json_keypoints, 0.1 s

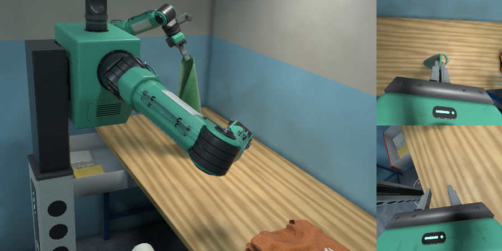R 396 -253 1006, 0 63 -77, 94 -27 -22, 42. L 520 223 1272, 49 -10 -87, -19 -98 0, 3. Base. Camera -367 -1408 1696, 46 81 -37, 88 -47 6
{"right": {"points": [396.0, -328.7, 1098.7, 366.4, -244.3, 1012.9, 424.9, -260.8, 999.0]}, "left": {"points": [461.6, 234.2, 1376.2, 518.0, 211.5, 1272.1, 522.3, 233.9, 1272.0]}, "base": [0.0, 0.0, 0.000]}

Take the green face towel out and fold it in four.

{"right": {"points": [396.1, -328.7, 1098.6, 366.5, -244.1, 1012.8, 425.0, -260.7, 999.0]}, "left": {"points": [461.6, 234.0, 1376.3, 518.3, 212.8, 1272.2, 522.0, 232.5, 1272.1]}, "base": [-0.1, 0.0, 0.000]}
